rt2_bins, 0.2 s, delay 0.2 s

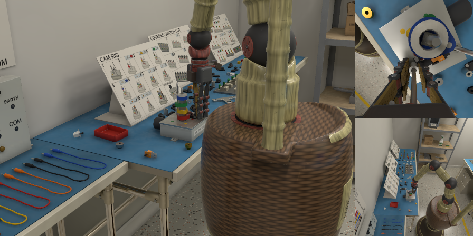R 353 -339 79, 0 0 -100, 85 -53 0, 21. Base. Camera -191 1031 615, 39 -85 -35, -91 -41 -2

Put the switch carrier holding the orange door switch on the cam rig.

0 128 128 130 128 128 128 202 128 128 128
